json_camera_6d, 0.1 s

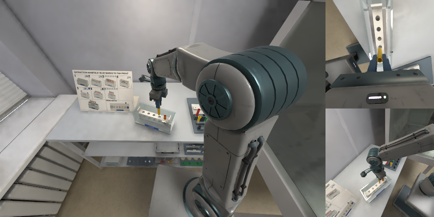R -23 -21 612, 0 68 74, 35 -69 63, 15. Base. Camera 641, 0 -68 -74
{"arm": {"position": [-0.023, -0.021, 0.612], "rotation": [-0.936, -0.258, 0.238, 0.351, -0.689, 0.634], "gripper": 0.015}, "base": [0.000, 0.000, 0.000]}

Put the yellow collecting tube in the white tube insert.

{"arm": {"position": [-0.021, -0.018, 0.615], "rotation": [-0.936, -0.260, 0.236, 0.351, -0.689, 0.634], "gripper": 0.000}, "base": [0.000, 0.000, 0.000]}
